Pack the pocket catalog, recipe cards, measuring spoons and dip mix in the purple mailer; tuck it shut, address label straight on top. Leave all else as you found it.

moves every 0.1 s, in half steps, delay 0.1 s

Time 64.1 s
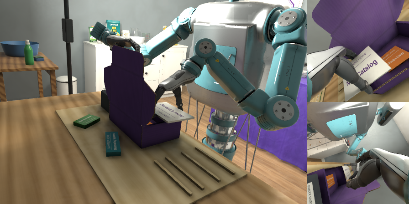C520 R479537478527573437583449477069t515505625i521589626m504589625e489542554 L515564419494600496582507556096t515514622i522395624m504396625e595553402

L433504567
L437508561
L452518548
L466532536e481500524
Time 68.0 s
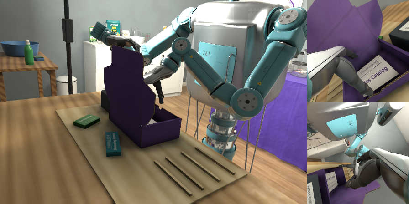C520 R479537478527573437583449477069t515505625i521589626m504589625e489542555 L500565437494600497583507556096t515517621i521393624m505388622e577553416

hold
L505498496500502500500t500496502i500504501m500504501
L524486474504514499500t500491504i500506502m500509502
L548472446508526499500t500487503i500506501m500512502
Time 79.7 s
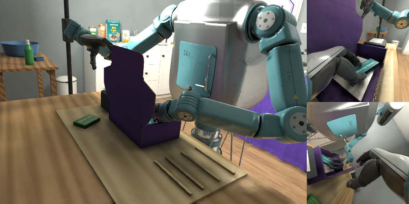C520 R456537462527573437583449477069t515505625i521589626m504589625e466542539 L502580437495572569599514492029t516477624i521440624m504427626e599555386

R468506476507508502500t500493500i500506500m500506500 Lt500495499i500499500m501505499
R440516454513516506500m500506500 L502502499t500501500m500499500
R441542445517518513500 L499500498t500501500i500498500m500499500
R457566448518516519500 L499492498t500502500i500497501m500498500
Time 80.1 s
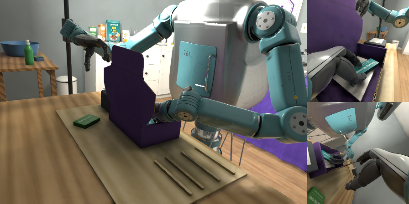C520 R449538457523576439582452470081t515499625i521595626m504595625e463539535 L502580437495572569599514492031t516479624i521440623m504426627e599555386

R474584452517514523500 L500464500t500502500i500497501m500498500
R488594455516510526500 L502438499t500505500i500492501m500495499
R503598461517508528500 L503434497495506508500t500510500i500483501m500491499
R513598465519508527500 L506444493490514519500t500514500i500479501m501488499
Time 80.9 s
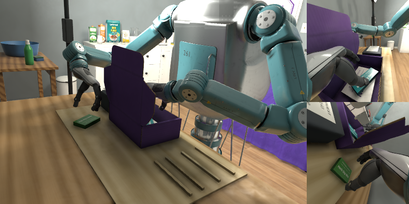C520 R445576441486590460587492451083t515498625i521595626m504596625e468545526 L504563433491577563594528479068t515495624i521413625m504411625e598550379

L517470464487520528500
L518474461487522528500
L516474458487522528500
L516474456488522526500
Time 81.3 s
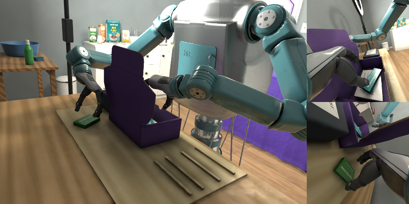C520 R446579440483591462587496451083t515498625i521595626m504596625e468546526 L507557426483581557582544462070t515496624i521411625m504411625e602545374

L514476457488522526500
L511478455487522528500
L511478455487522528500
L509476456486522526500
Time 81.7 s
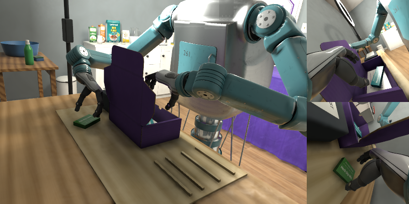C520 R446579440483591461587495451083t515498625i521595626m504596625e468546526 L510552416476582552564554446070t515496624i521411625m504411625e604542372

L507476457486522526500
L503478456489522528500
L501478457489522528500
L497478458486522526500
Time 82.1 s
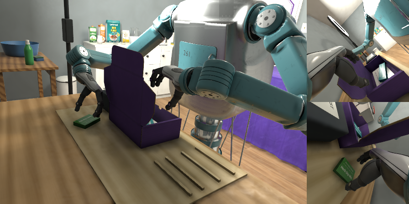C520 R446579440483591461587495451083t515498625i521595626m504596625e468546526 L512547406467580549542559432070t515496624i521411625m504411625e603541370

L494478462486522526500
L492478462488522526500
L491478463486522526500
L487478464486522526500
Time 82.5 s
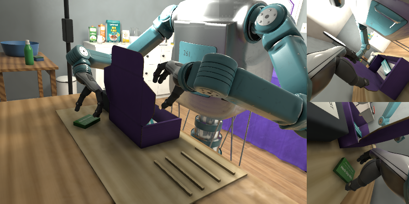C520 R446579440483591462587495451083t515498625i521595626m504596625e468546526 L510542398459577548518559421070t515496624i521411625m504411625e596540369

L485478465486522526500
L484478469487520524500
L489486481492512514500
hold
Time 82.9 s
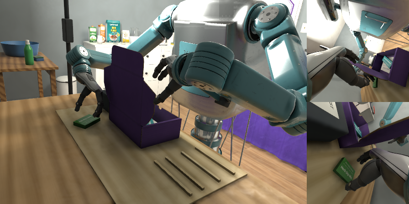C520 R446579440483591462587495451083t515498625i521595626m504596625e468546526 L507537390452573548494552415070t515496624i521411625m504411625e587537367

L500500500498500501500
hold
R500502500t500501500i500499500m500497500
R500518500t500503500i500497500m500495500
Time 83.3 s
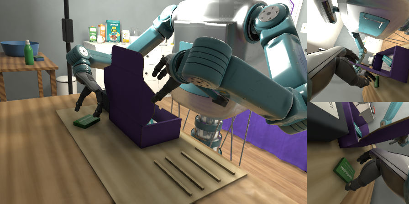C520 R446579440483591461587495451083t515498625i521595626m504596625e468546526 L507536390451573548491550414070t515496624i521411625m504411625e586537366

R499536498m500495500
R499544498t500503500i500497500
R500540500t500503500i500497500m500498500
R500526500
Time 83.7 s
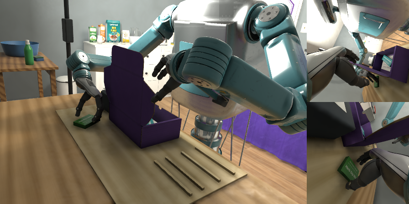C520 R446585440483591461587495451075t515501625i521592626m504591625e470547526 L507536390451573548492550414070t515496624i521411625m504411625e586537366

Ri500499500m500498500
Rt501512500i500493500m500495499
Rt502522499i500487500m500492499
hold
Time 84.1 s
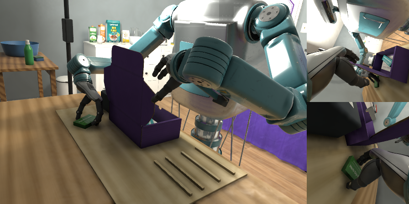C520 R446587440482591462587496450070t514503625i521589626m504588625e471548526 L507536390451573547492550414070t515496624i521411625m504411625e586537366

Rt502521498i500486499m500492500
Rt502517497i500485498m500489499
Rt502517497i500485498m500487499
R500504500t502518497i500486498
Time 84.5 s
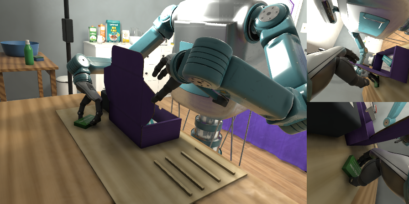C520 R446587440483591461587496451049t514516624i521580625m504581625e470548526 L507536390451573548492550414070t515496624i521411625m504411625e586537366

R500498500
R498488501
R498474501t502520496
R500466500
R500476500
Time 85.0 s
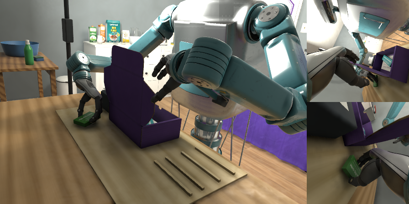C520 R446584440483591461587496451049t515515624i521579625m504580625e470547526 L507536390451573548492550414070t515496624i521411625m504411625e586537366

hold
hold
hold
R478478532499500492500
R458456565498500484500
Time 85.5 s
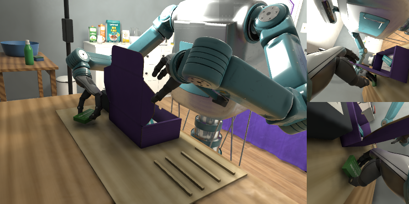C520 R446582440483591461587495451049t515515624i521579625m504580625e469546526 L507536390451573548492550414070t515496624i521411625m504411625e586537366

R456446582498500482500
R469448588498500482500
R488448594498502484500
R507450595497504486500
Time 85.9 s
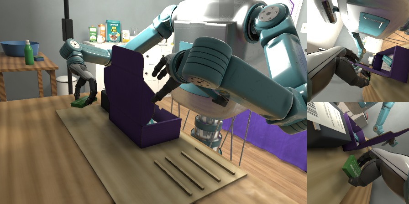C520 R439572456494591460586484451049t515515624i521579625m504580625e465542535 L507536390451573548492550414070t515496624i521411625m504411625e586537366

R533456588498508488500t500520497
R556464577498510490500
R581472553500512496500
R597482526500512500500
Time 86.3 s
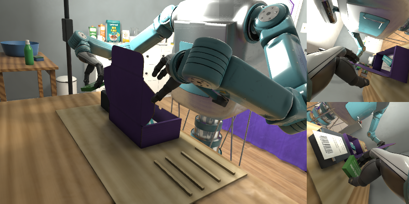C520 R445562474499591458581476447049t515515624i521579625m504580625e470540553 L507536390451573548492550414070t515496624i521411625m504411625e586537366

R605494495501514504500
R605504472502514506500
R599510451503512508500
R590514437503512508500
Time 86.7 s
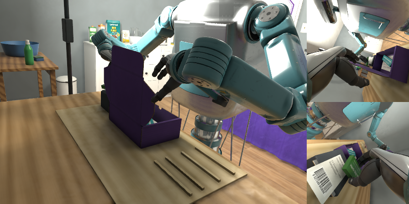C520 R466560475492591460576479438049t514515624i521578625m504580625e480542566 L507536390451573548492550414070t515496624i521411625m504411625e586537366

R582516427503512508500
R577516420503512508500
R571518414503510509500
R565520410502510510500
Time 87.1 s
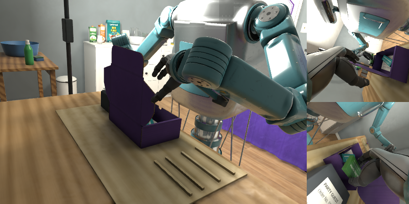C520 R484564461483592464571486431049t514515624i521578625m504580625e483550556 L507536390451573547492550414070t515496624i521411625m504411625e586537366

R562520409502510510500e531550393
R558522410503510509500t499521496m501490497e538542394
R546526423503508508500e535528417
R532534443502504506500e531518446
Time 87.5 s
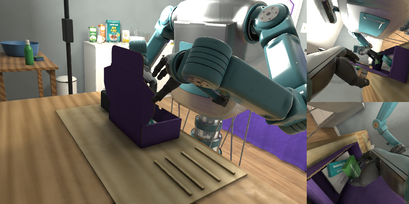C520 R496568442474591468566492425049t514515624i521578625m504580625e488560535 L507536390451573547492550414070t515496624i521411625m504411625e586537366

R517542470501502504500
R507544489
R502530499
hold
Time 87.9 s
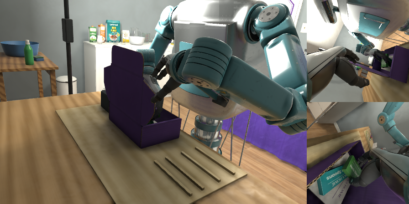C520 R501576434471591470564495424049t513515624i521578625m505580625e494563529 L507536390451573548492550414070t515496624i521411625m504411625e586537366

Rt502521497i500489499
hold
Rt502516498i499492499m500492498
Rt500505500i499497500m500497500
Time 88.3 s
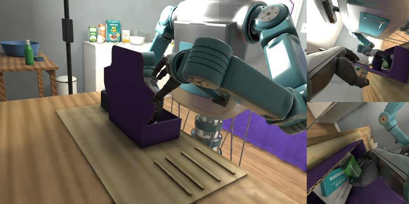C520 R501578434471591470564495424049t513515624i522578626m505580625e494563530 L507536390451573548492550414070t515496624i521411625m504411625e586537366

R499498498t499500500i500501500m500501500
R499494498t499499500i500502500m500502500
R500488500t499499500i500502500m500502500
R500464500t500498500i500502500m500502500
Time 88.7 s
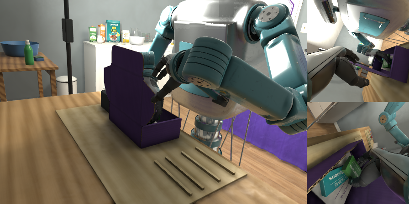C520 R501577434471591470564495424053t513512625i521580626m505581625e494563530 L507536390451573548492550414070t515496624i521411625m504411625e586537366

R494438502497498499500t500494500i500505500m500505500
R471434515493494492500t501492500i500508500m500508500
R445444531486488486500t502494500m500505500
R429452550480484482500e461472572
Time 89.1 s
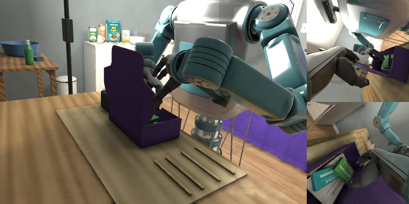C520 R499567435473590467566492425064t513507625i521585626m505587625e489561528 L507536390451573548492550414070t515496624i521411625m504411625e586537366

R425456564479482478500e470468586
R430460575480480480500e475464588
R431460579480478482500e480464578
R434460580483476483500e484466559
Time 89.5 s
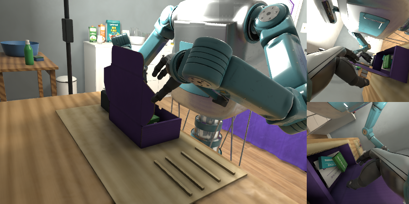C520 R485556447491587452572472437069t515504625i521589626m505589625e482554544 L507536390451573548492550414070t515496624i521411625m504411625e586537366

R432456576484474485500
R428454565484472487500
R424450547484468487500
R419446517484468491500
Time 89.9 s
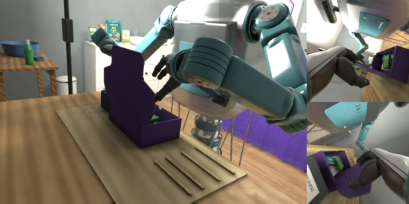C520 R471547463511580441579457456069t515504625i521589626m505589625e477547553 L507536390451573547492550414070t515496624i521411625m504411625e586537366

R421448493485470495500
R448468487493482498500
R480490492
hold
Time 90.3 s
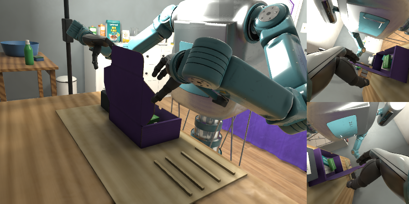C520 R457536464527573437583449477069t515504625i521589626m505589625e466541542 L507536389451573547492550414070t515496624i521411625m504411625e586537366

R500502500500500500500
hold
hold
B498500500
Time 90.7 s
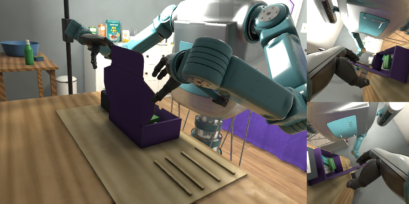C520 R456536463527573437583449477069t515504625i521589626m505589625e466541541 L507536390451573548492550414070t515496624i521411625m504411625e586537366

B490500500
B476499500
B461499499
B453499499
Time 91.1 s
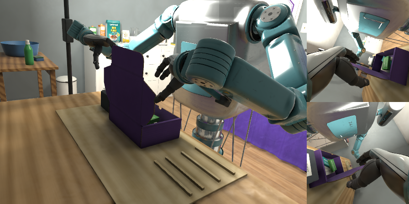C520 R460537466528573437583449477069t515504625i521589626m505589625e470541544 L510537392451573548492551414070t515496624i521411625m504411625e590537369

B453499499
B461499499
B475500499
hold
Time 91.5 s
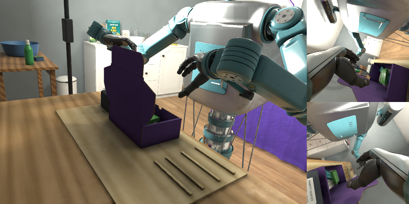C520 R477536478527573437583449477069t515504625i521589626m505589625e486541556 L527536405451573548491550414070t515496624i521411625m504411625e606537381

hold
hold
hold
hold
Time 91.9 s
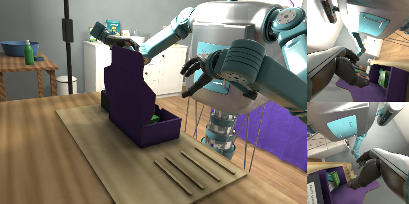C520 R478537479527573437583449477069t515504625i521589626m505589625e488541557 L528536405451573548491550414070t515496624i521411625m504411625e607537382

hold
hold
hold
R465500475 L465500475
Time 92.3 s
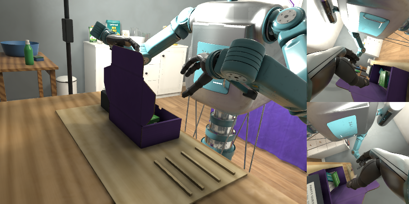C520 R478536479527573437583449477069t515504625i521589626m505589625e488541557 L528536405451573548491550414070t515496624i521411625m504411625e607537382

R427500448 L429502447
R409500433 L409502433
R416502435 L414504440
R448510440501500502500 L429512471499498498500
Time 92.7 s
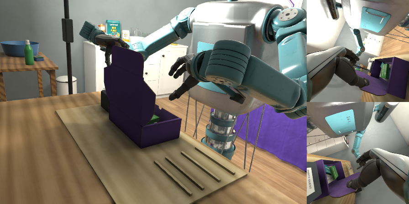C520 R466537471528573437583449477069t515504625i521589626m505589625e482535545 L516537396452573548491551414070t515496624i521411625m504411625e593532382

R479524444503500501500 L444526504
R506536447 L455538527
R522540449502504499500 L463540539501496497500
R522528466504510492500 L478526532506488493500
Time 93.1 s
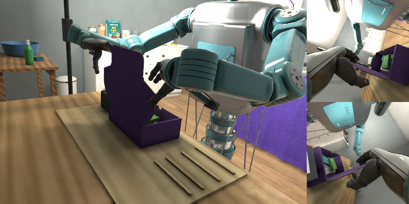C520 R460541458528573438583449477069t515504625i521589626m505589625e479529531 L503541395452573548492551414070t515496624i521411625m504411625e580528385

R515512484507518485500 L490510519510480488500
R511500496510526481500 L502500510513474484500
R509498501509528479500 L505496509515472484500e544526497
R510496503510530481500 L507496508515470484500e550524496
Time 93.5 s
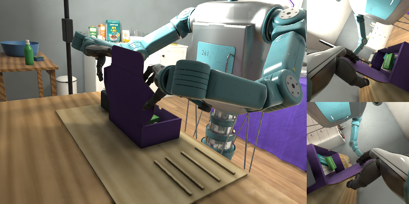C520 R464545454528574439574443465069t515504625i521589626m505589625e482535533 L500545400452574547507557418070t515496624i521411625m504411625e583534387

R512496504508532482500 L508498510513470484500e552526498
R514498503509532484500m499501500e523530551 L509498512512468487500
R516498503509532484500 L507498514512466487500m499500500
R520498501507534485500t502501500 L506498517512466487500
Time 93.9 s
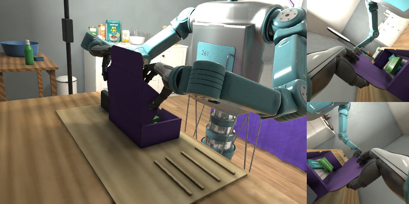C520 R466544454523575438556438445070t514504625i521589626m505589625e487542542 L502544402451575544531562428070t514496624i521411625m505411625e594539386

R521498499507534485500 L508498521510468488500
R521496494508534486500t503502500 L504496522508466486500m499499500
R524496489510534488500t504502500 L499496526508466486500t504498501
R529496485510534492500t504503500m499502501 L495496532505466490500m499498500
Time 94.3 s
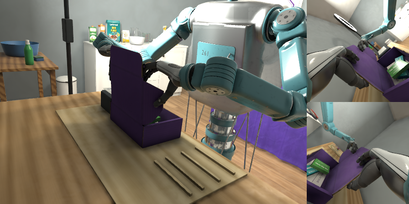C520 R469544454516577438534437430071t513502624i521589626m504588625e492547551 L503544405448578536554562443071t513497624i521411625m504412625e605542387

R531496480509532495500t505504501 L492496535503468490500
R529496474506524498500t505505500 L488496536500476494500t505496501
R526496471503516501500m499502500 L485498533497486497500t503498500i500501500m500499500
R518498474501506504500t504505500 L483498528t502494500i500505500m501502500
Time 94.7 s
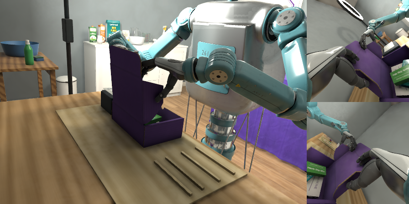C520 R475543450505580441515441421072t515502624i521589626m504589626e495549555 L501543412447581526569559458073t514498624i521411625m503411625e609543386

R511500483t503505501 L487498517498500501500t501493500m501503500
R495500504499496498500 L502500493501504502500t501492501i500504501m500503500
R479502525497492497500 L517502470503506503500t501498500i500496500m500499500
R468506533496482500500m501499500 L520504456503518503500
